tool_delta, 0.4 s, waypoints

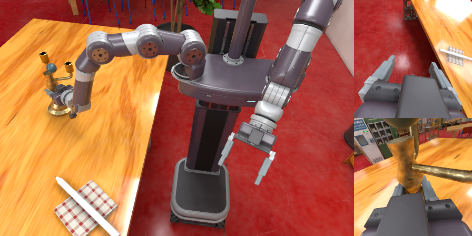R -513 759 856, -75 23 62, 63 0 77, 43. L 204 567 348, -40 64 -65, -86 0 52, 94. Camera 871, 5 73 68, 100 -6 0

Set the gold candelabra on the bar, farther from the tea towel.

R497499501500499500527 L501502501500500500501
